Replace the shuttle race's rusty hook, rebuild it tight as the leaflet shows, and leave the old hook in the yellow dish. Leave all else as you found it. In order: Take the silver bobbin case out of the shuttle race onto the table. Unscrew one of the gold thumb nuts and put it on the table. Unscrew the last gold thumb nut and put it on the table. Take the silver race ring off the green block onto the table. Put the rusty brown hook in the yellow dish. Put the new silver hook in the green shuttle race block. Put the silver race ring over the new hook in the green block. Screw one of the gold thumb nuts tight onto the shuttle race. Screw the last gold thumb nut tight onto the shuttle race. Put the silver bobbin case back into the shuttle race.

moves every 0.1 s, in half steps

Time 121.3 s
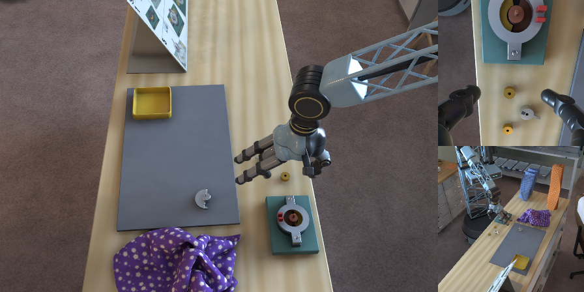C553 R550716398500600501400500497088t500443676i530625657m500555678r470624657e637578363

R502474391499560498500
R502482407499572498500
R502486423499578498500
R502500439498568501500
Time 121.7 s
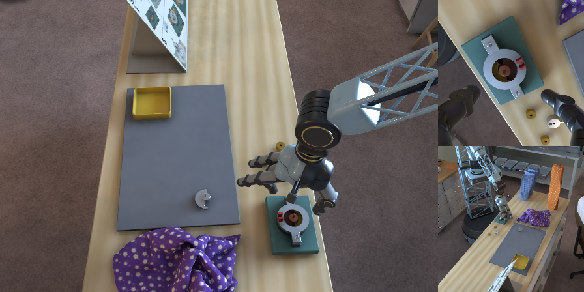C553 R550711375500600501415499553088t500443676i530625657m500555678r470624657e633566347

R501512453498552501500
R501514477499530498500
hold
hold
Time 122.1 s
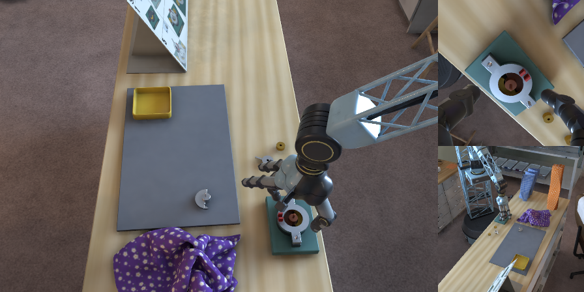C553 R550713371500600501427500568088t500443676i530625657m500555678r470624657e629565341

hold
R500514500
R500530500
R500534500
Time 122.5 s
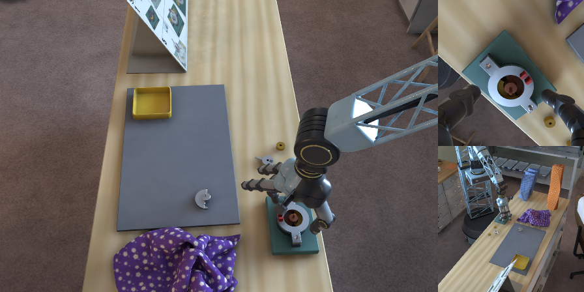C553 R550717371501600501427500568088t500443676i530625657m500555678r470624657e628566343

R500530500
R500522500e494512515
R500516500e500508512
R503508501e500504504
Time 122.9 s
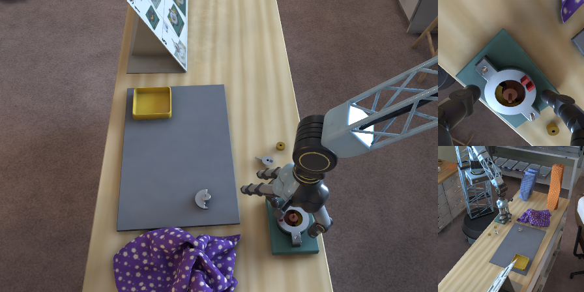C553 R550722371500600501427500568088t500443676i530625657m500555678r470624657e626569345

R502504499
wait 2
Rt500504500m500496500
Rt500505500m500495500
Rt500505500m500495500
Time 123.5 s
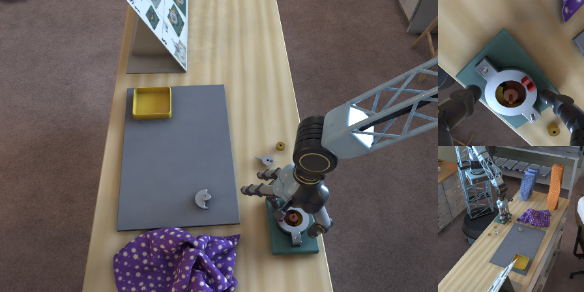C553 R551722371500600501427500568084t500445676i530625657m500552678r470624657e626569345

Rt500505500m500495500
Rt500505500m500495500
Rt500505500m500495500
Rt500505500m500495500
Rt500505500m500495500
Rt500502500m500497500
Rt500507499i500495504m500488498r500495504
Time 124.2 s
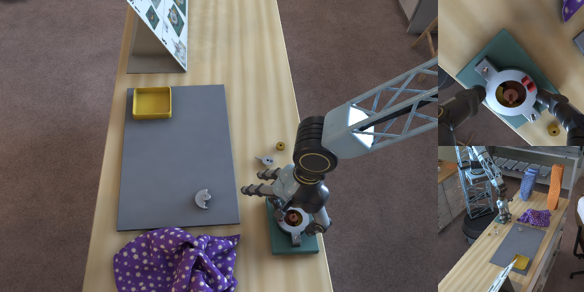C553 R551722371500600501427500568070t500452676i530625657m500546678r470624657e626569345

Rt500513498i500493506m500479496r500493506
Rt500515497i500493506m500476495r500493506
Rt500516497i500492506m500476495r500492506
Ri500492506r500492506
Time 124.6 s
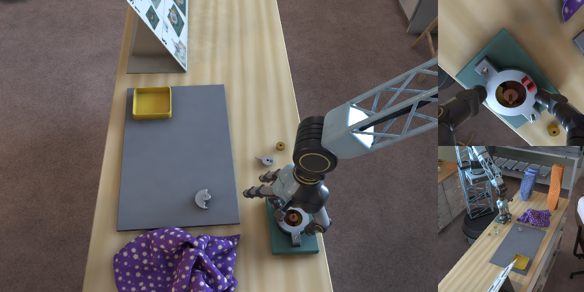C553 R551722371500600501427500568067t500454675i530616664m500544678r470616664e626569345

Rt500516498i500492506r500492506
Ri500492505r500492505
Ri500492505r500492505
Ri500492505r500492505
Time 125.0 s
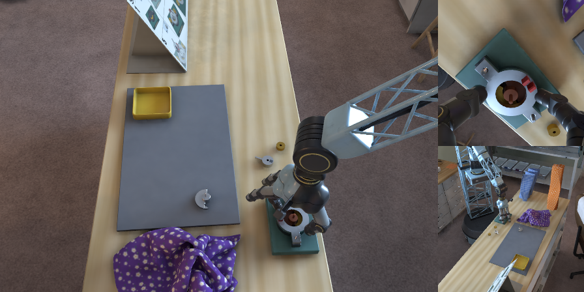C553 R551722371500600501427500568067t500454676i530607669m500544678r470607670e626569345

R500492500i500492505r500492505
R500478500i500492504r500493504
R500464500
R500454500i500495502
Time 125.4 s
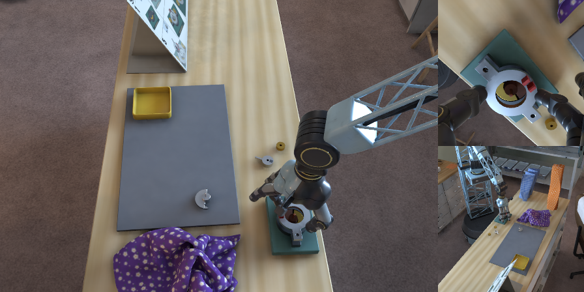C553 R551717371500600501427500568067t500454676i530598675m500544678r470599675e628567344

R499446510i500496502r500498500
R498436524
R497452555r500498501
R497492592r500498501
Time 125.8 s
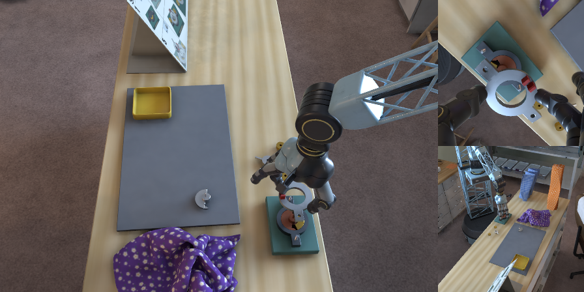C553 R550706377500600501427499568067t500454676i530595676m500544678r470597675e632564342

R494524616
R494536623
R494538619501498502500e494562570
R494540616
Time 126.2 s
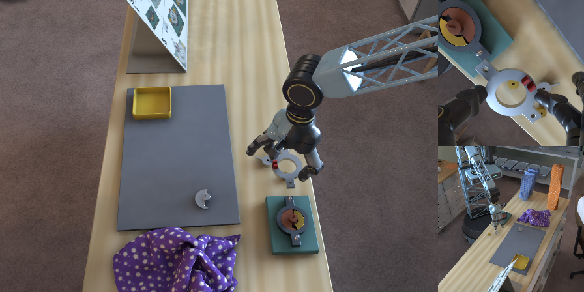C553 R549714405501600500426500567067t500454676i530594677m500544678r470595676e630576357

R496542599
R496540566
R496530534
R500514512
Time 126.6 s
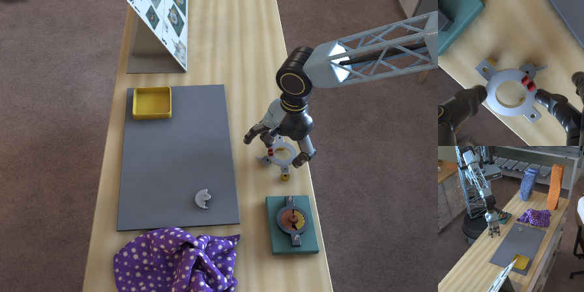C553 R549722418501600500426501567067t500454676i530594677m500544678r470595676e628587366

hold
hold
hold
R499510498500498500500
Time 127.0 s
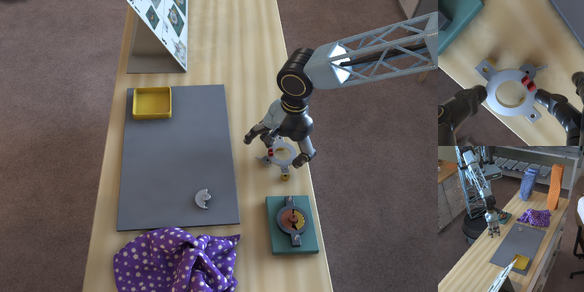C553 R549722418500600501426500567067t500454676i530594677m500544678r470595676e628587366

R499518498
R500520500
R500514500
R500510500
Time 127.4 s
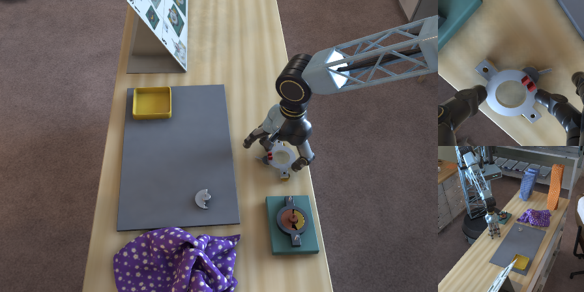C553 R549727418500600501426500567067t500454676i530594677m500544678r470595676e627589367

R500508500
hold
R500500500
R500500500
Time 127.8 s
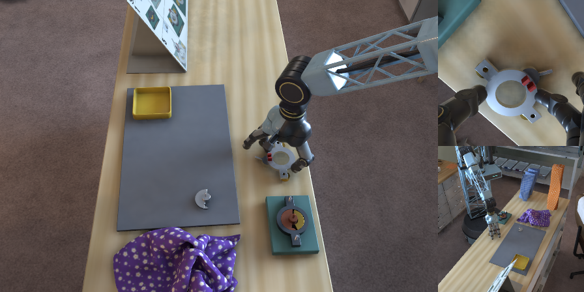C553 R549728418500600501426500567067t500454676i530594677m500544678r470595676e627590367

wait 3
Rt500508499m500488499
Rt500501500m500499500
Rt500499500m500501500
hold
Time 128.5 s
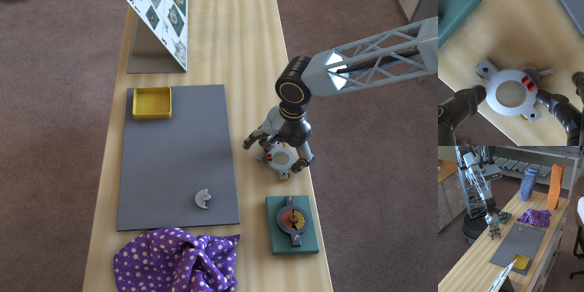C553 R549728418500600501425500567071t500452676i530594677m500546678r470595676e627590367

Rt500499500m500501500
Rt500484500i500529482m500499500r500529481
R500500500t500488500i500528482m500493499r500527483
Rt500495500i500517489m500485498r500517489
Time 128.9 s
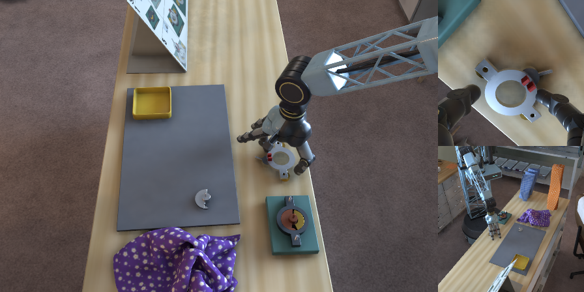C553 R549728418500600501426500567079t500442676i530618663m500545678r470618662e627590367

R502490499t500508500i500501499m500477496r500495503
R502468499t500511499i500496503m500480496r500492506
R502446499t500502499i500513489m500520501r500508494
R499434498501502502500m500528502r500512491
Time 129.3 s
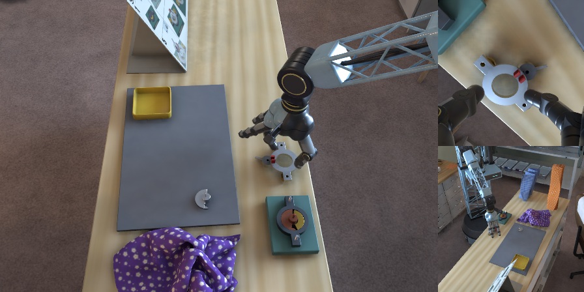C553 R549721418500600501425500567057t500449676i530613667m500529675r470614665e628586365

R501436486503510505500i500513489m500526503e527454475
R504440466508522514500i500504496m500509500
R507452448509534520500
R508468440509538525500m500499500
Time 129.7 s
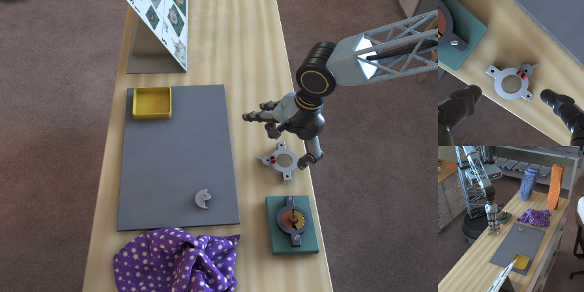C553 R549708410489599508441487579086t500445676i530624657m500554678r470625657e635573356

R508484440509540527500
R508490438506542531500
R508492433503542533500
R508494433500542537500
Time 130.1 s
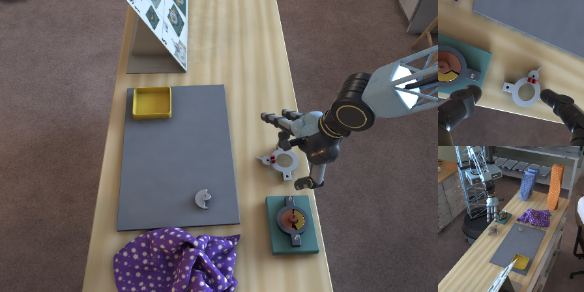C553 R550706396470594519473473592086t500445676i530625657m500554678r470625657e639560341

R508496429498542540500
R509496426492542543500
R511498425487542546500
R510498423484542548500
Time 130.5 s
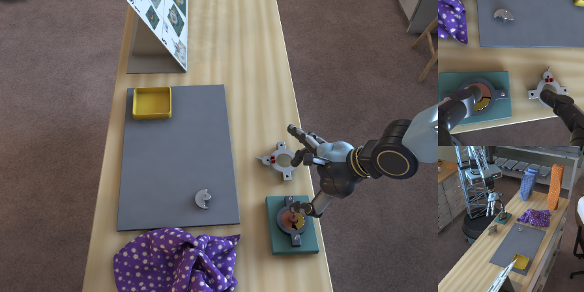C553 R551705380448581527514477596086t500445676i530625657m500554678r470625657e643553332

R509498431483536547500
R505498444483526539500e529508532
R502500467487516526500e519510526
R500500484e511508519
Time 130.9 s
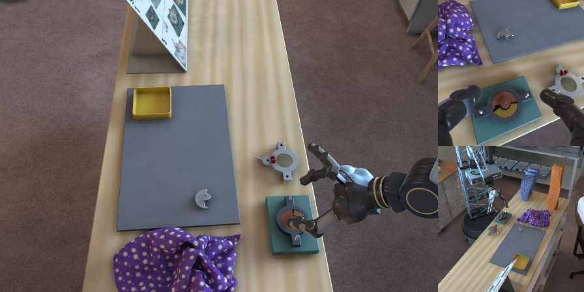C553 R552704370435570530535492593086t500445676i530625657m500554678r470625657e649553335

Re506504510
hold
hold
Rt500504500m500496500
Rt500507500m500493500
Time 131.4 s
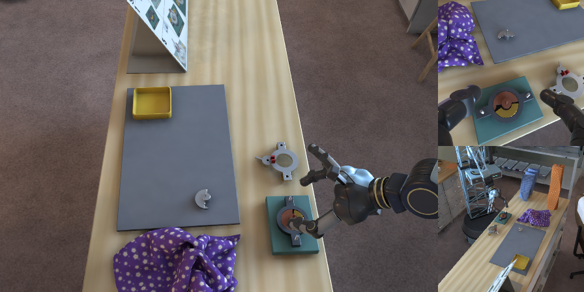C553 R552704370435570530535493594085t500445676i530625657m500553678r470625657e650553336

Rt500511500m500490500
Rt500512500m500489500
Rt500512500m500488500
Rt500512500m500488500
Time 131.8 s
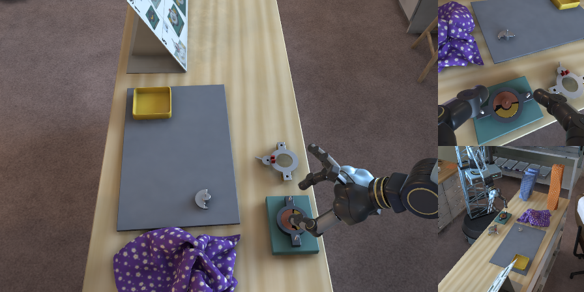C553 R552704370435570530534493594061t500457676i530625657m500541678r470625657e650553336

R499500498t500512500m500488500
Rt500512500m500488500
R500500500t500512500m500488500
Rt500502499i500499501m500496499r500499501
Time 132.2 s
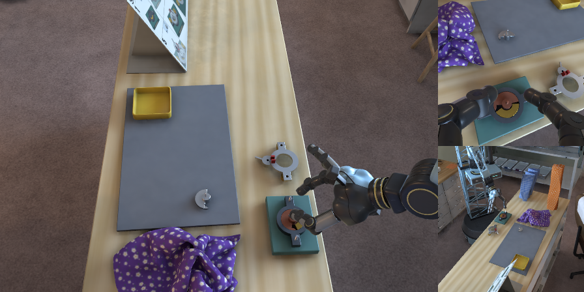C553 R552704369435570530534493594034t500470676i530625657m500527678r470625657e649553336

Rt500507498i500495504m500489497r500496503
Rt500501500i500501500m500498500r500500499
Rt500500501i500501499m500500501r500501499
Rt500505499i500499501m500494498r500499501
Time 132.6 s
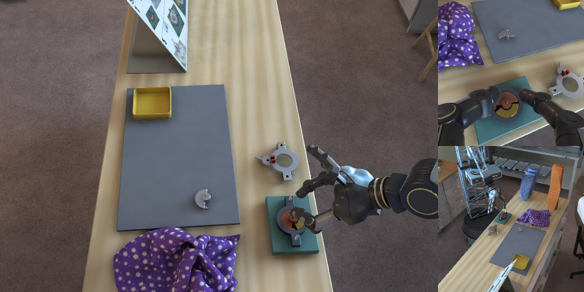C553 R552704370435570530534493594026t500473675i530624658m500522677r470623658e649553336

Rt500500501i500501499m500501501r500502499
Rm500500501
Rt500504499i500498502m500494499r500498502
Rt500501500i500501499m500502500r500500499
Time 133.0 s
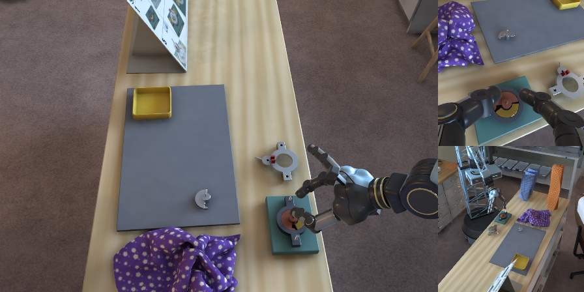C553 R552704370435570530534493594023t500474676i530624657m500521678r470625657e649553336

R500504500m500502500r500500499
R500510500r500502498
R500514500
R500514500
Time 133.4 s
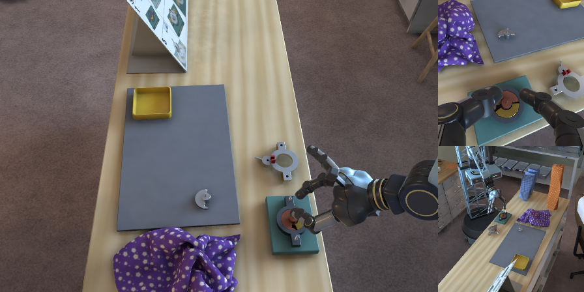C553 R552706370435570530534493594023t500475675i530625657m500522678r470625656e648555338

R500514500
R500514500
R500514500
R499514498
